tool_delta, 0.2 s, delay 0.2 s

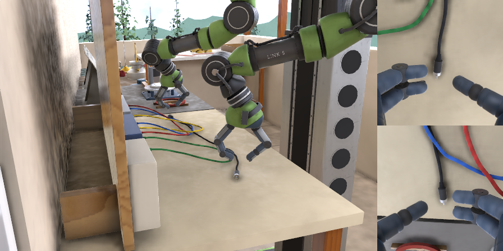R -76 346 1368, -3 100 9, -91 1 -42, 30, tips 0 -24 130, 12 23 131, -12 23 131. L 118 351 825, -9 99 -5, 99 8 -13, 30, tips 0 24 130, 12 -23 131, -12 -23 130. Base. Camera 395, -1 30 95, 100 3 0

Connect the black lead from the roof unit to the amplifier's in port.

R491495505499501500499t500501500i500500500m500500500 L510499497500499500499t500500500i500500500m500500500 B501503499
